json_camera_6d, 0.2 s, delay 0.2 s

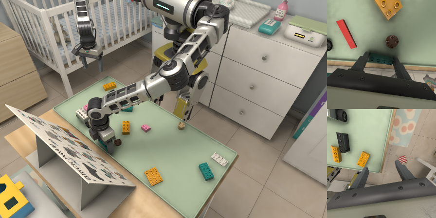R -356 -210 1136, -5 70 71, -96 -22 15, 76. L -238 145 917, -4 70 71, 68 54 -50, 69. Base. Camera 787, 4 -70 -71
{"right": {"position": [-0.356, -0.210, 1.136], "rotation": [-0.261, 0.678, -0.687, -0.964, -0.217, 0.152], "gripper": 0.076}, "left": {"position": [-0.238, 0.145, 0.917], "rotation": [0.734, -0.460, 0.500, 0.678, 0.541, -0.498], "gripper": 0.069}, "base": [0.000, 0.000, 0.000]}

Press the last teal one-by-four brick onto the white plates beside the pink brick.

{"right": {"position": [-0.356, -0.210, 1.136], "rotation": [-0.261, 0.678, -0.687, -0.964, -0.217, 0.152], "gripper": 0.076}, "left": {"position": [-0.237, 0.143, 0.915], "rotation": [0.732, -0.462, 0.502, 0.681, 0.539, -0.496], "gripper": 0.053}, "base": [0.000, 0.000, 0.000]}
